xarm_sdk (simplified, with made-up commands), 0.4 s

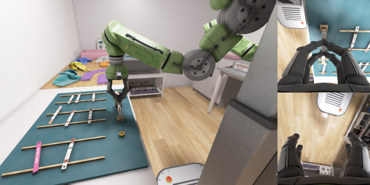R 332 -71 136, 0 0 -100, -28 96 0, 126, tips 18 -74 147, 18 74 147, -18 74 147, -18 -74 147. L 189 439 104, 0 0 -100, -2 100 0, 0, tips 18 5 146, 18 -7 146, -18 -7 146, -18 7 146. Base. Camera -317 451 370, 88 -18 -44, -19 -98 2
right.set_servo_cartesian([332.0, -71.1, 136.0, 179.9, -0.1, -163.7])
right.set_gripper_position(850)
right.move_thumb(18.4, -73.8, 146.7)
right.move_index(18.4, 73.7, 146.7)
right.move_middle(-18.4, 73.7, 146.7)
right.move_ring(-18.4, -73.7, 146.7)
left.set_servo_cartesian([188.9, 438.6, 104.3, -179.9, 0.0, -179.0])
left.set_gripper_position(0)
left.move_thumb(18.4, 4.9, 145.8)
left.move_index(18.4, -7.3, 146.4)
left.move_middle(-18.4, -7.5, 146.4)
left.move_ring(-18.4, 7.2, 146.5)
base.move(0.0, 0.0, 0.0)

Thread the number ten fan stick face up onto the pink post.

right.set_servo_cartesian([332.2, -70.9, 136.0, 179.8, -0.1, -163.7])
left.set_servo_cartesian([188.8, 438.5, 97.3, -179.9, 0.0, -179.0])
left.set_gripper_position(2)
left.move_thumb(18.4, -5.6, 140.7)
left.move_index(18.4, 10.1, 137.4)
left.move_middle(-18.4, 10.1, 137.2)
left.move_ring(-18.4, -10.5, 137.1)
base.move(-0.2, 0.0, 0.0)
